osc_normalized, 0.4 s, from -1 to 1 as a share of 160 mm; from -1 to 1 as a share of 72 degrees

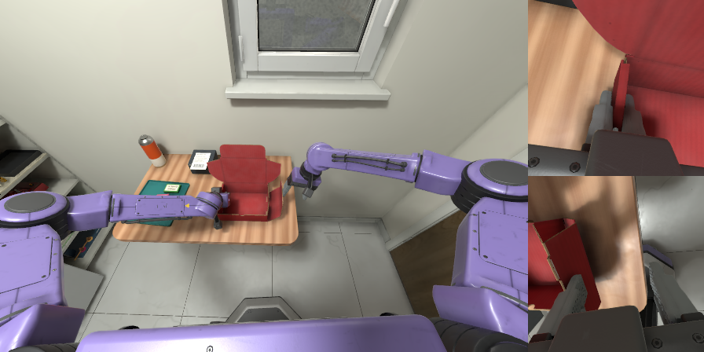R 512 -139 99, 2 24 -97, -7 -97 -24, 74. L 557 154 35, 67 -4 -74, -7 -100 0, 12. Base. Camera 124 -5 675, 64 -2 -77, -4 -100 0

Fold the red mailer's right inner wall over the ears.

[0.027, 0.395, -0.020, -0.015, 0.000, -0.001, -0.58, 0.000, 0.000, 0.000, 0.000, 0.000, 0.000, 1.00, 0.000, 0.000, 0.000]
